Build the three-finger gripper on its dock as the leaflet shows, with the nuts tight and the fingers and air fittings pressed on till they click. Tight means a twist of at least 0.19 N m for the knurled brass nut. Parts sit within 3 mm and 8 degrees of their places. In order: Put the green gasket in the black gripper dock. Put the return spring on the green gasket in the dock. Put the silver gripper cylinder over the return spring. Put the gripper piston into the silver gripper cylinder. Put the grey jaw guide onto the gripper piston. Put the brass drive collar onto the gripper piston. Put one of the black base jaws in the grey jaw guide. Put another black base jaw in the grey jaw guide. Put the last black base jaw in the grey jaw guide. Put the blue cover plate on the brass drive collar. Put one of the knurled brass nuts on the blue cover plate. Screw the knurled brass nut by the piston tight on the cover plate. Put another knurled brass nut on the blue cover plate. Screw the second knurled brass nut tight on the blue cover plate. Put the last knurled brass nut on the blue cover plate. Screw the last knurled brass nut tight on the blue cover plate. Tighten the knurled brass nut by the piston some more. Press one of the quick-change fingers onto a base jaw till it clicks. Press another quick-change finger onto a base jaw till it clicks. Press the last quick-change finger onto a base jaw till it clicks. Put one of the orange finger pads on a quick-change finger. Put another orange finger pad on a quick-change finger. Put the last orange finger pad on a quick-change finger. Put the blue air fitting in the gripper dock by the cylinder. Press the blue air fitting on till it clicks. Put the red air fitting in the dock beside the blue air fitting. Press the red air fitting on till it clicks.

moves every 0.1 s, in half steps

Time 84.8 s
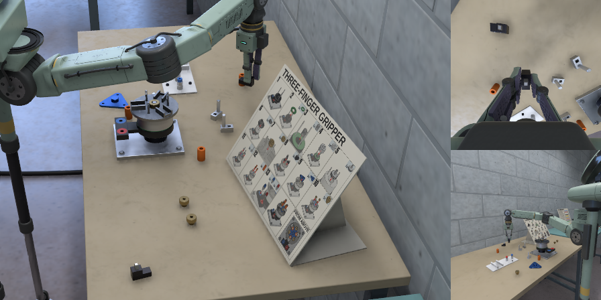C535 R523757705502600500450501413017e466710638

R421458421502512504500
R421462421500514504500
R419464422499514503500
R419462422499514503500
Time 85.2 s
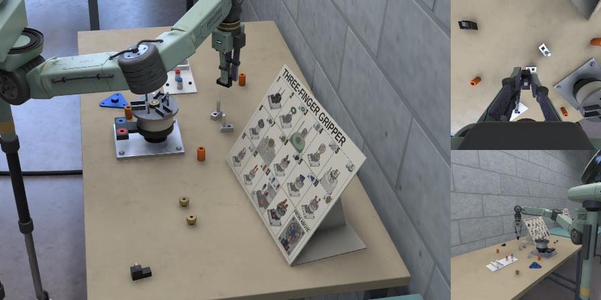C535 R506749689502600500442501419017e459704616

R418462420499512503500
R418462420499512503500
R419464422499514503500
R419464422500514504500
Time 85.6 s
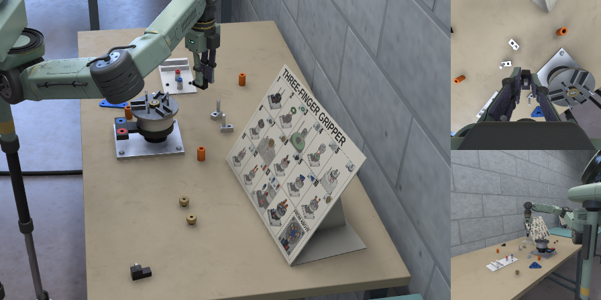C535 R490741673501600500434501424017e447700598

R418464420501514502500
R417466418501512502500
R419474422499512503500
R430494432499512503500
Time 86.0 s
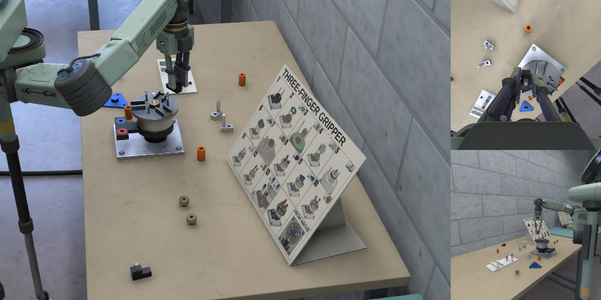C535 R473735657501600500428501430017e431698583

R447514447499510503500
R470530469501508502500
R488536488501506502500
R497528499e496506495
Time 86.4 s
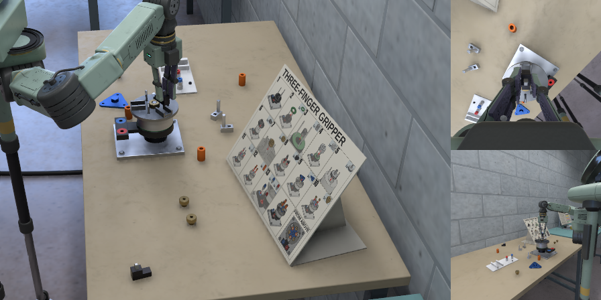C535 R468741651500600500424500434017e423701575

R500514500
hold
hold
hold
R501506502
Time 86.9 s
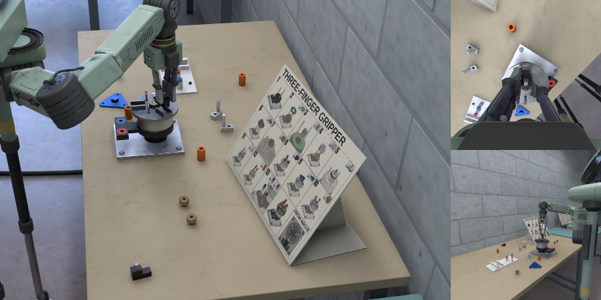C535 R468742651500600500424500435017e423701575

R501512502498502501500
R501514502
R500508500
R500508500
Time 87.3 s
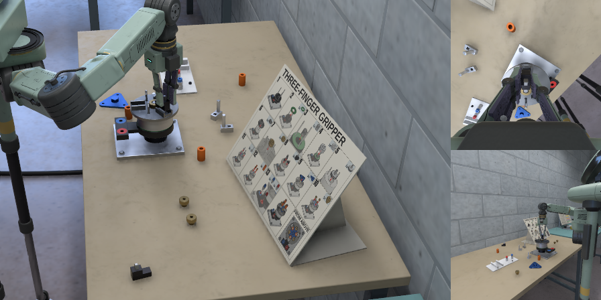C535 R468745651500600499424500435017e424702575

R500508500
R499508503
R499506503
R498506501
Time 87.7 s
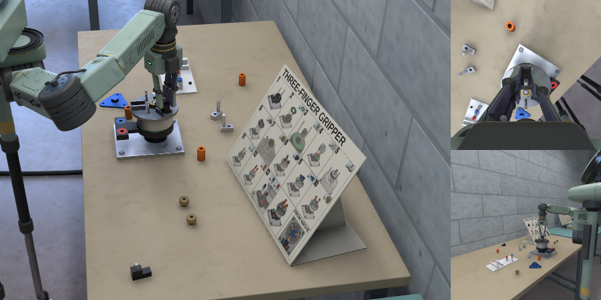C535 R468747652500600499424500435017e424703575

R500506500
R500508500
R501506497
R501506497
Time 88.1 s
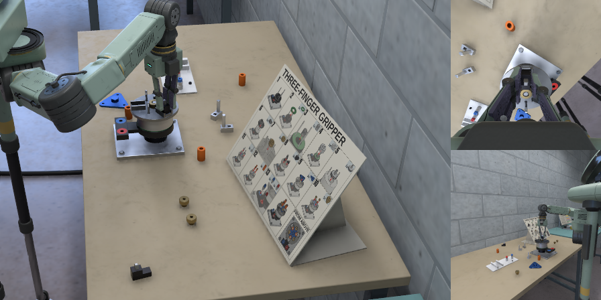C535 R468748652500600499424500435017e424703575

R501506497
R500504500
hold
R500502500500500500500
hold
R500502500500500500510
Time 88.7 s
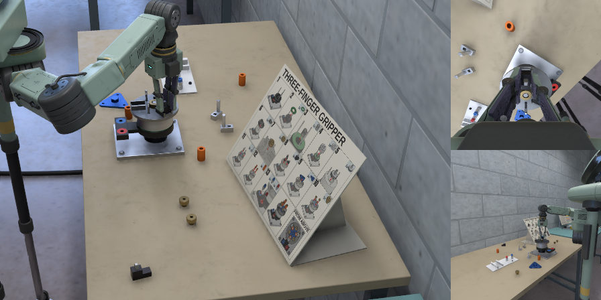C535 R468749651500600500424500435017e424704575

R500502500500500500506
hold
hold
hold
hold
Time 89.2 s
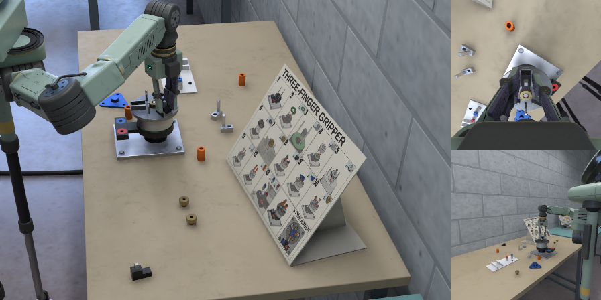C535 R468749651500600500424500435023e423704574

R500488500
R500476500
R500462500
R499454498
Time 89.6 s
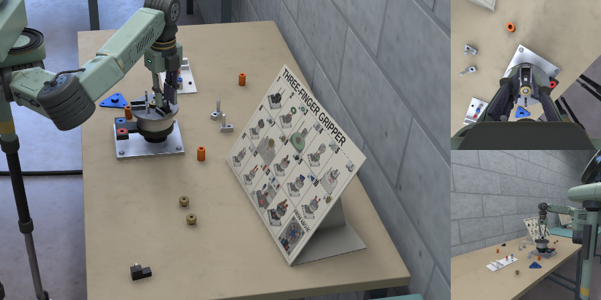C535 R468743651500600500424500435023e423702575

R499456487500510500500
R498466470500520500514
R497484447500528500500
R496498425500532500500
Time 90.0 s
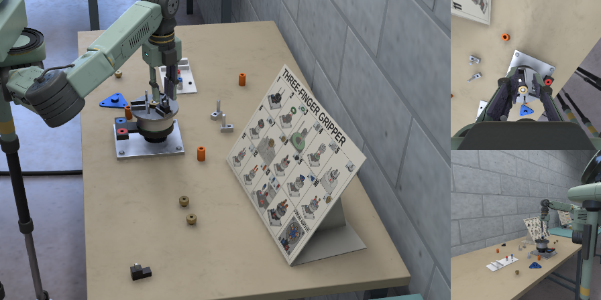C535 R468738644500600500415500447031e418699573

R495510413500536500500
R496512408500538500500
R495514407498538501500
R495514407498538501500e431508477
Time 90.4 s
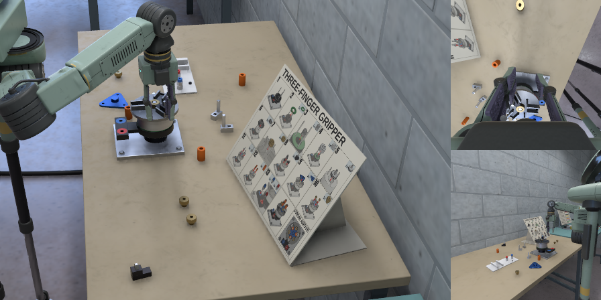C535 R467740625500600500404500471037e404703566

R495516407500538500500e429502482
R494514409500540500500e423478492
R493514407498540501500e429478496
R494514405498540501500e439490495
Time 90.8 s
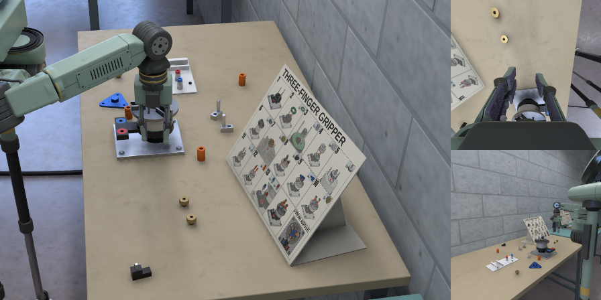C535 R465743606500600500400500499037e389701564

R497516406500538500500e449506493
R497516406500538500500e456508495
R495514407497540499500
R494514409497538499500
